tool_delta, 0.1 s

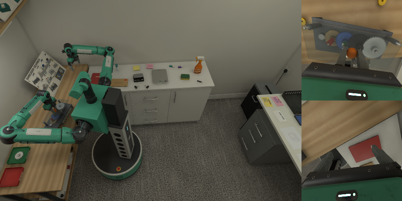R -751 1192 1362, -1 100 0, 28 0 96, 110. L -834 1266 877, -1 100 0, 20 0 98, 27. Base. Camera 1406, 0 79 61, 100 0 0

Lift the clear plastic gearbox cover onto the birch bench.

R500500500 L500500487500500500473 B500500500
